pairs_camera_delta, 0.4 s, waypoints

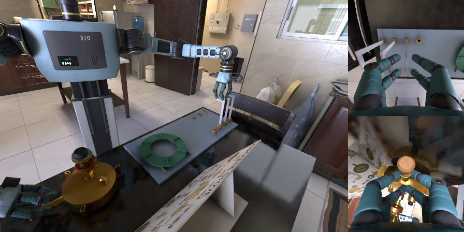R -376 256 479, 66 39 65, -67 -8 73, 14, tips 18 -16 130, 19 15 130, -19 5 130, -19 -5 130. L 259 -108 860, -1 88 48, -72 33 -61, 21, tips 18 19 131, 19 -19 131, -19 -19 131, -19 19 131. Base. Camera 1302, 5 -86 -51

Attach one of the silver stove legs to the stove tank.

R: position x=+1 y=+0 z=+0 rotation rx=+0.0 ry=+0.0 rz=-0.1 grip=-14 thumb thumb_x=+0 thumb_y=+13 thumb_z=-5 index index_x=+1 index_y=-22 index_z=-11 middle middle_x=+0 middle_y=-21 middle_z=-12 ring ring_x=+0 ring_y=+22 ring_z=-12 | L: position x=-2 y=+17 z=+12 rotation rx=-0.2 ry=-0.2 rz=-0.4 grip=+1 thumb thumb_x=+0 thumb_y=+0 thumb_z=+0 index index_x=+0 index_y=+0 index_z=+0 middle middle_x=+0 middle_y=+0 middle_z=+0 ring ring_x=+0 ring_y=+0 ring_z=+0 | base forward=+0 left=+0 turn_left=+0.0
